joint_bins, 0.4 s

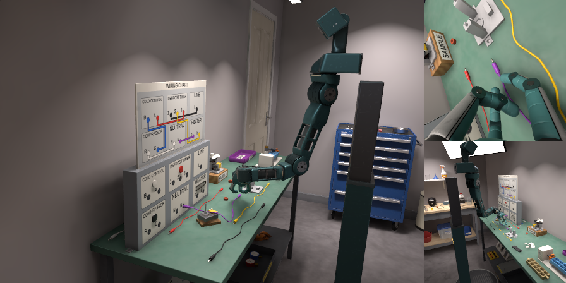R joints -42 12 78 -77 -108 -86, 431 64 909, 25 -56 -79, -31 73 -61, 30, tips 0 30 107, 17 10 152, -17 10 153. Torso joints 775. Base. Camera -61 1586 1504, 38 -90 -21, -92 -40 3

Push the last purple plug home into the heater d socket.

129 128 122 128 127 133 51 128 128 128 128 128 128 128 128 128 128 128 128 128
